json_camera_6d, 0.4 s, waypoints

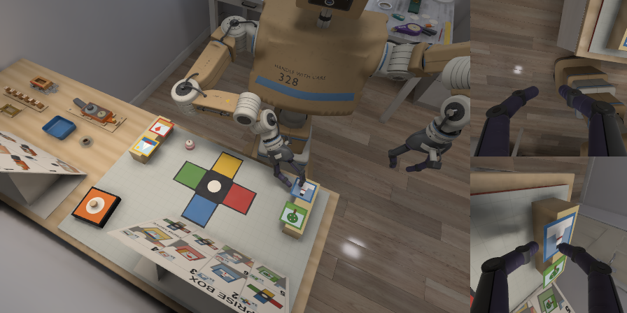R 197 89 837, 48 83 30, 65 -11 -75, 28, tips 0 -22 146, 0 22 146. L 481 28 723, -2 54 84, -96 -24 13, 28, tips 0 22 146, 0 -22 147. Base. Camera 831, 2 -54 -84
{"right": {"position": [0.197, 0.089, 0.837], "rotation": [0.591, -0.554, 0.586, 0.649, -0.105, -0.754], "gripper": 0.028, "thumb": [0.000, -0.022, 0.146], "index": [0.000, 0.022, 0.146]}, "left": {"position": [0.481, 0.028, 0.723], "rotation": [-0.276, 0.803, -0.528, -0.961, -0.243, 0.132], "gripper": 0.028, "thumb": [0.000, 0.022, 0.146], "index": [0.000, -0.022, 0.147]}, "base": [0.000, 0.000, 0.000]}

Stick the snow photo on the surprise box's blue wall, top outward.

{"right": {"position": [0.206, 0.095, 0.838], "rotation": [0.592, -0.552, 0.587, 0.647, -0.108, -0.755], "gripper": 0.014, "thumb": [0.000, -0.014, 0.146], "index": [0.000, 0.016, 0.146]}, "left": {"position": [0.481, 0.028, 0.723], "rotation": [-0.276, 0.804, -0.527, -0.961, -0.243, 0.132], "gripper": 0.028, "thumb": [0.000, 0.022, 0.146], "index": [0.000, -0.022, 0.147]}, "base": [0.000, 0.000, 0.000]}
